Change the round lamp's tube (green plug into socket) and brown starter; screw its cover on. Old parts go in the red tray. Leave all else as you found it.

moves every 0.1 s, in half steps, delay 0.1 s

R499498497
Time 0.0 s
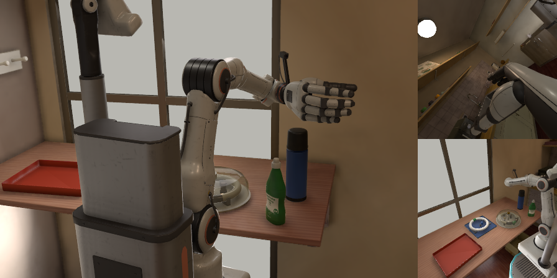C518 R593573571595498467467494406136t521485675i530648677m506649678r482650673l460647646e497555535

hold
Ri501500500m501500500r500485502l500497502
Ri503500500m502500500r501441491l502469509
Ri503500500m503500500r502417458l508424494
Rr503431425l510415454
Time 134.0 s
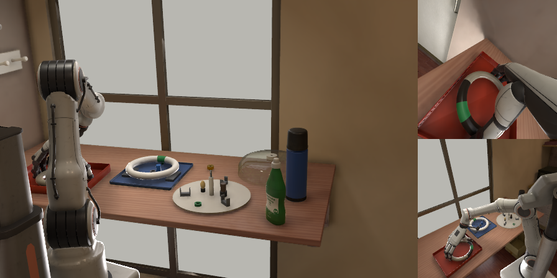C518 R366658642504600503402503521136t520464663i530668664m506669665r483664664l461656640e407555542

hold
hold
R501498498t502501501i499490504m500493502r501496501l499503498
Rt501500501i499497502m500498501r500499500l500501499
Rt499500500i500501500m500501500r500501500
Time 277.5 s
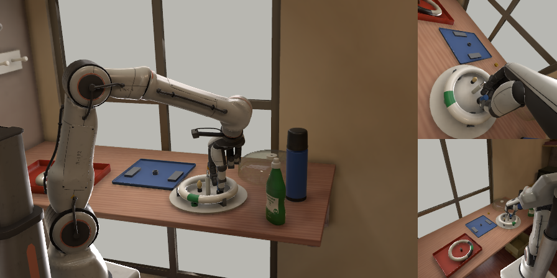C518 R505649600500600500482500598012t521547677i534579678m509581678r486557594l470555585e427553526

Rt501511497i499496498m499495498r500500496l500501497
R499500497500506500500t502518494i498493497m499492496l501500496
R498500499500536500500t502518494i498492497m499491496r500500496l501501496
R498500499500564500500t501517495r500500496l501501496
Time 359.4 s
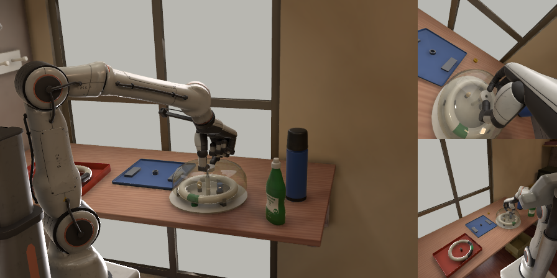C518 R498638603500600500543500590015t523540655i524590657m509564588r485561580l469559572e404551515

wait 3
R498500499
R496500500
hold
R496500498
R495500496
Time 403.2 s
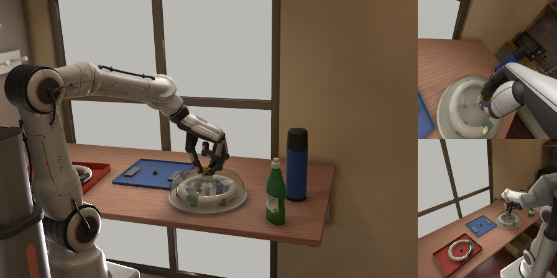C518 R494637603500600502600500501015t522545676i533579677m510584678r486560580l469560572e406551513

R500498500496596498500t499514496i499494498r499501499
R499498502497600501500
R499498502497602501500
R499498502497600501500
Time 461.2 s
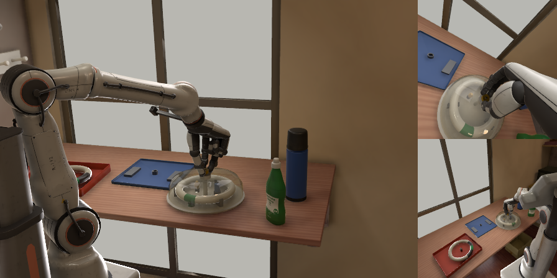C518 R492637602500600502551499586014t516547676i534580677m509585677r486561579l469560572e399552511

hold
Rt512517496i498493498m500491497
Rt505506499i499497499m500497499
Rt500499500i500501500m500501500
hold
Rt501499500i500502500m500502500
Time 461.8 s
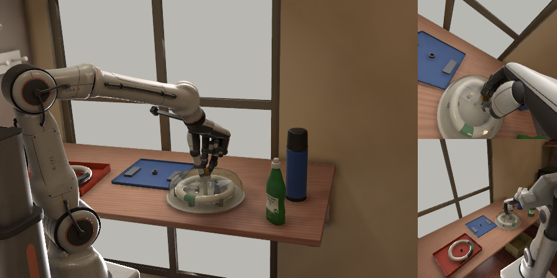C518 R492637602499600502551499586017t515545676i534581677m509586677r486561579l469560572e399552511

R501500498t501498500i500503500m500502500
Rt502495500i500507500m500506500r500499501l500499501
Rt504492500i500514500m500510500r500498506l501498505
Rt504495501m500510501r500498505l500498504
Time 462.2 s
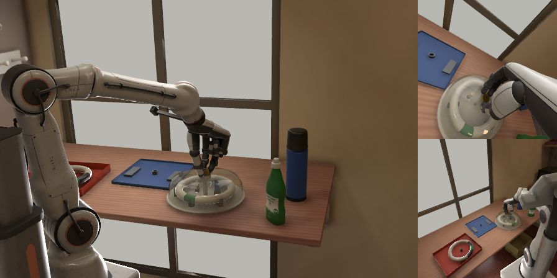C518 R492637602499600501552499586030t517540676i534589677m509593677r486560581l469558574e399552511

Rt503498501i500506501m500503501r500498509l501498507
Rl500499505
Rt501500500r500499506l500500504
Rt501500500m500499500l500500502
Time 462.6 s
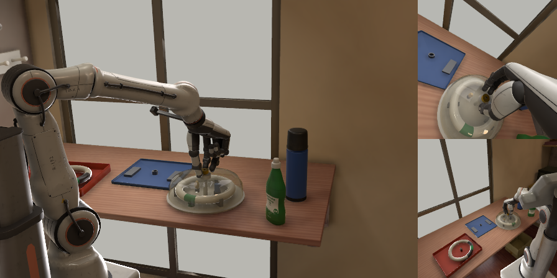C518 R492637602499600501552499586037t520538677i534595678m509596678r486557590l469557581e399552511

Rr500500503l501500502
Rt501500500l501500502
Rl501500502
Rl500499501
Rl500499501
R502500501
hold
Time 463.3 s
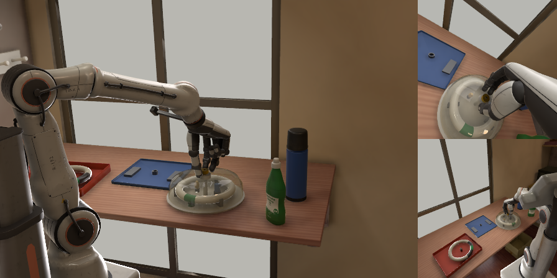C518 R493637602499600501552499586036t521538677i534595678m509595678r486557593l469555584e399552511

hold
Rl501500500
hold
R498492499
R498476499
R498458499
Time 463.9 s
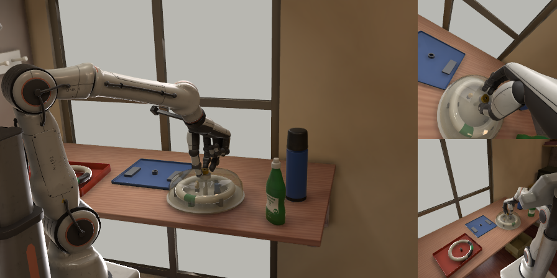C518 R492635602499600501552499586036t521538677i534595678m509595678r486557593l470556584e398552510

R496444494
R489438489502496496500
R483440482508486486500
R477448477513478479500
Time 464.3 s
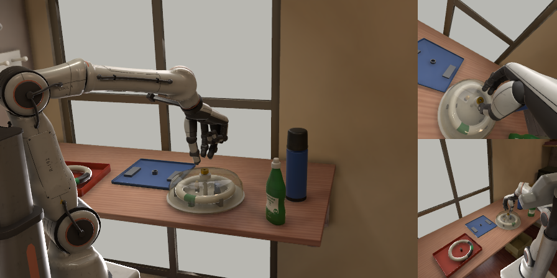C518 R490623600504600504548494588036t521538677i534595678m509595678r486557593l470556584e392554506

R479464478511482483500
R489482489
R499498497502498501500
hold
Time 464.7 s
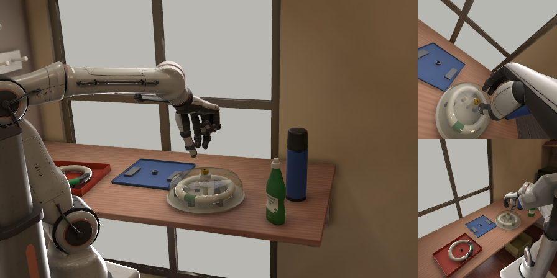C518 R488618598512599510540486591036t521538677i534595678m509595678r486557593l470556584e386556503

hold
hold
R490480504499484497500
R481460509500470496500
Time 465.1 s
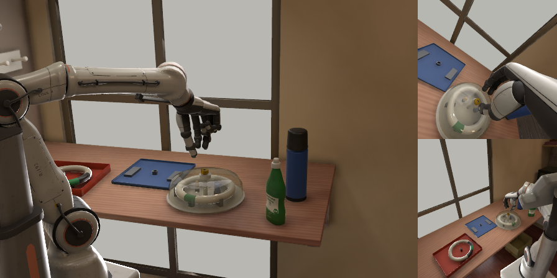C518 R487617598511599510535486593036t521538677i534595678m509595678r486557593l470556584e386556503

R478450512500464496500
R478454512499462497500
R478452512497462497500
R478456511498466499500
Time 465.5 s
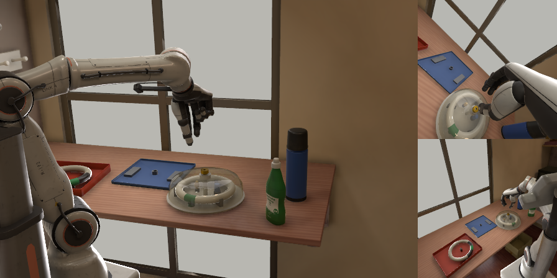C518 R482606601513598512508487599036t521538677i534595678m509595678r486557593l470556584e389554506

R486472507500478500500
hold
R500498500
hold
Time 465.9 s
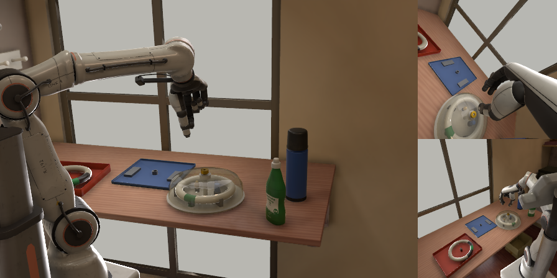C518 R480603602512598513499487599036t521538677i534595678m509595678r486557593l470556584e391554507

hold
hold
hold
hold
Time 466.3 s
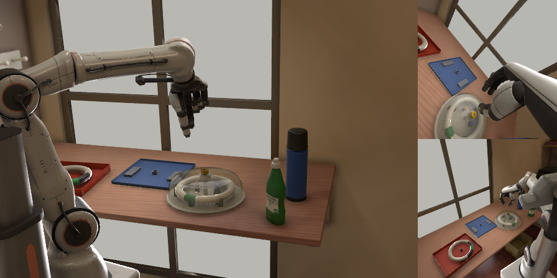C518 R480603602511598513499487599036t521538677i534595678m509595678r486557593l470556584e391554507

hold
hold
hold
hold
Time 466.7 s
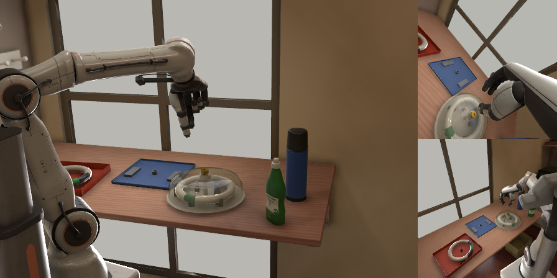C518 R480603602511598513499487599036t521538677i534595678m509595678r486557593l470556584e391554507

done
